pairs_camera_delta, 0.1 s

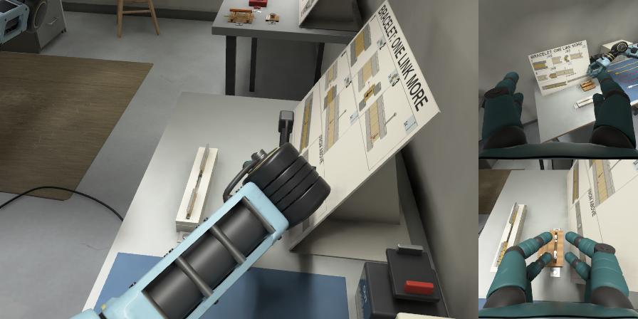R 56 34 676, 4 3 100, 100 8 -4, 18, tips 19 -16 131, 19 18 131, -19 18 131, -19 -18 131. L -175 -399 748, 88 47 -9, -41 65 -64, 112, tips 19 66 131, 19 -66 131, -19 -66 131, -19 66 131. Base. Camera 527, 3 -80 -60

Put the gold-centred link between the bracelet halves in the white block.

R: position x=+2 y=+15 z=+21 rotation rx=-1.6 ry=+1.6 rz=+0.4 grip=-1 thumb thumb_x=+0 thumb_y=+0 thumb_z=-1 index index_x=+0 index_y=-1 index_z=-1 middle middle_x=+0 middle_y=-1 middle_z=-1 ring ring_x=+0 ring_y=+1 ring_z=-1 | L: position x=+0 y=+0 z=+0 rotation rx=+0.0 ry=+0.1 rz=+0.0 | base forward=+0 left=+0 turn_left=+0.0
